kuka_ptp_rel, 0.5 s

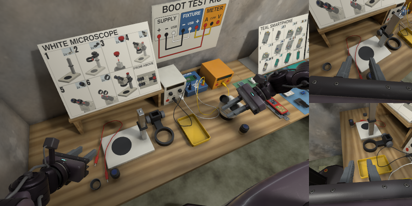R joints 56 94 -61 122 -44 41 -128, 400 -215 213, 12 82 -56, 99 -14 0, 29. L joints 88 111 -86 130 -43 13 -98, 440 327 226, 61 -44 -66, -57 -82 2, 40. Torso joints 704. Base. Camera 129 204 762, 60 -24 -77, -38 -92 -1

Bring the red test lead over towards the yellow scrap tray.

R: PTP_REL {A1 0.05, A2 0.03, A3 0.04, A4 0.05, A5 -0.02, A6 0.02, A7 0.07}
L: PTP_REL {A1 -0.72, A2 0.09, A3 -0.91, A4 0.40, A5 0.96, A6 -2.98, A7 0.54}
